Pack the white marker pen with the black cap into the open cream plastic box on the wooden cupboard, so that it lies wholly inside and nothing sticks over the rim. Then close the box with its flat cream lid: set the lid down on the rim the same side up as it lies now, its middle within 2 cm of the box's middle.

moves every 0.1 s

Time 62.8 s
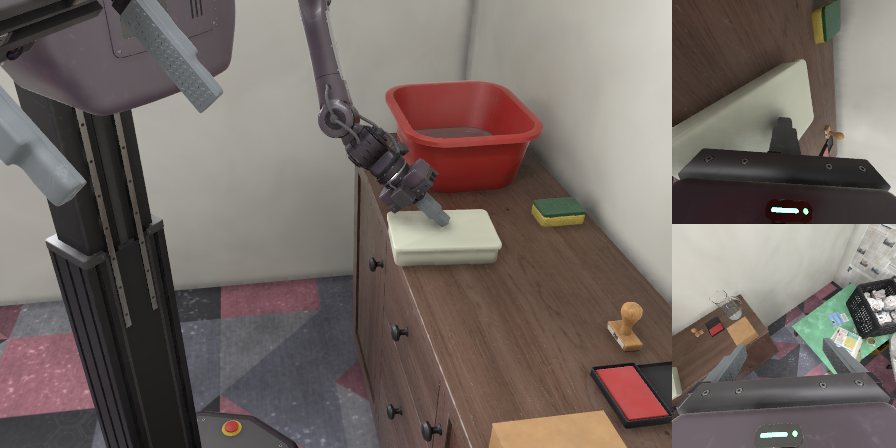C532 R472535334563573473458503409110e358502358 L552668524573566480559425469000e484557571

L498517502
hold
R505499502 L498518502
L498519501
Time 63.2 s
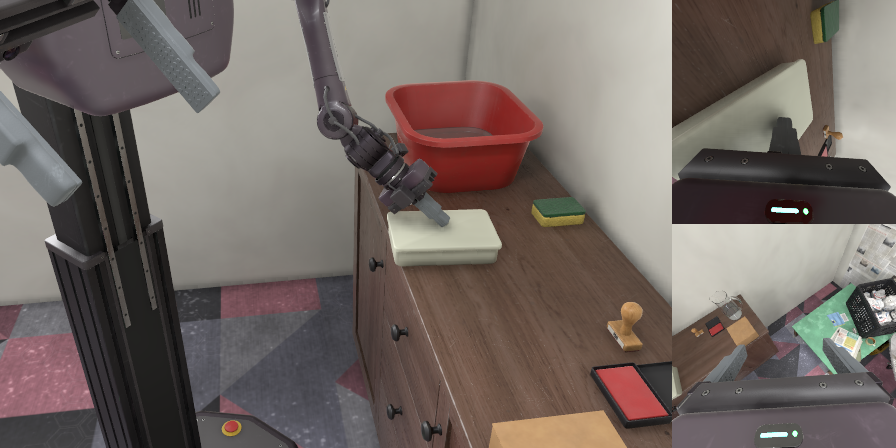C532 R472535334563573473458503409110e358501358 L552668524574565480558424469000e483558571

hold
hold
hold
L498510502502500505510
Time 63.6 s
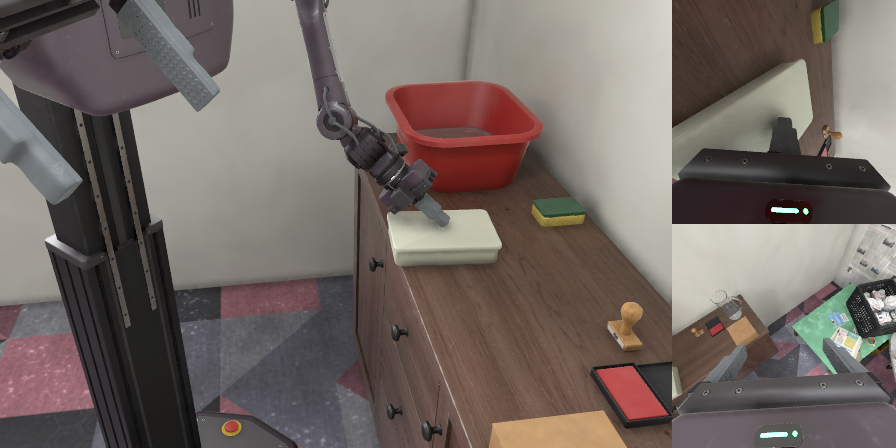C532 R472535334563573473458503409110e358501358 L552668524574565480558424469000e483558571

L498500502502500505508
L498486501
L498473501501500502521
R496499501 L495471501
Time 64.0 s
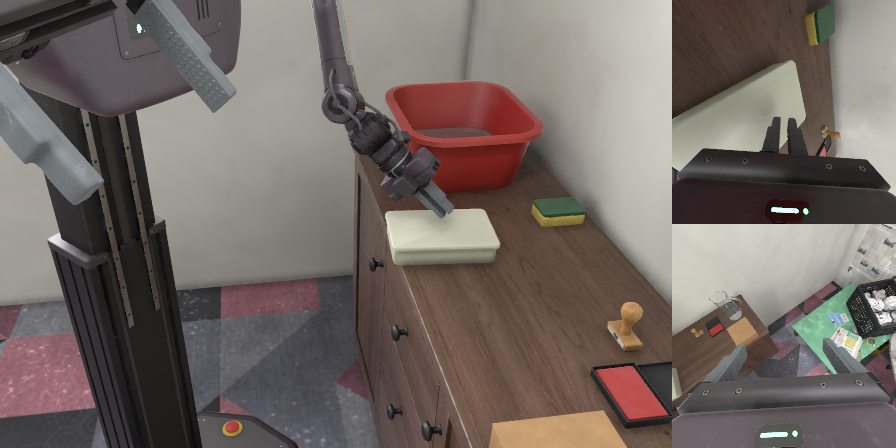C532 R474535334562573473458503409110e358501358 L552661525571568481561428468010e488549573

L491474501e531468498
L490477501e552467486
L488478503500500500538e557471477
L480478507
